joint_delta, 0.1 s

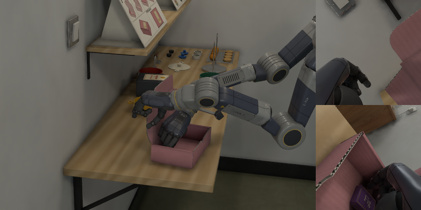R joints -31 54 -30 28 50 -37 -67, 554 249 20, 37 8 -92, -1 100 9, 36, tips 15 12 124, 15 81 125, 6 45 70, -10 41 60, -22 40 54. L joints 16 23 17 93 31 -58 -38, 597 373 175, 50 0 -87, -87 0 -50, 23, tips 15 -20 124, 15 -73 126, 7 -43 74, -10 -40 66, -21 -39 59. Torso joints 600. Base. Camera 37 1744 799, 33 -87 -36, -93 -36 2

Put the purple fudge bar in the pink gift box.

R500500500500500500500501t500500500i500502500m500499503r500500502l501499504 L500500500500500500500501t500500500i500500500m500500500r500500501l500500500 B500500500
